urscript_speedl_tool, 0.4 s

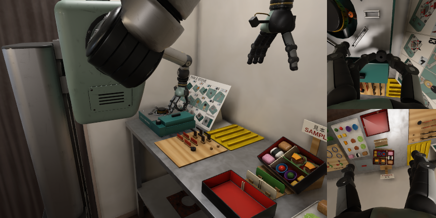R 336 99 671, 0 100 0, -34 0 94, 126, tips 0 -75 145, 23 74 147, 0 74 147, -23 74 147. L 103 480 1312, -6 100 -4, 92 7 38, 20, tips 0 19 144, 23 -78 145, 0 -19 146, -23 -79 145. Base. Camera 1432, -1 34 94, 100 3 0

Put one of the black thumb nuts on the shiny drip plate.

speedl(in_tool([0.001, 0.000, 0.000, 0.00, 0.00, 0.00]), a=5) # right
rq_move(0) # right
set_thumb([0.000, 0.000, 0.000]) # right
set_index([0.000, 0.000, 0.000]) # right
set_middle([0.000, 0.000, 0.000]) # right
set_ring([0.000, 0.000, 0.000]) # right
speedl(in_tool([0.001, -0.002, 0.006, 0.00, -0.02, 0.00]), a=5) # left
rq_move(245) # left
set_thumb([0.000, 0.000, 0.000]) # left
set_index([0.000, 0.000, 0.000]) # left
set_middle([0.000, 0.000, 0.000]) # left
set_ring([0.000, 0.000, 0.000]) # left
set_base([0.000, 0.000, 0.000])
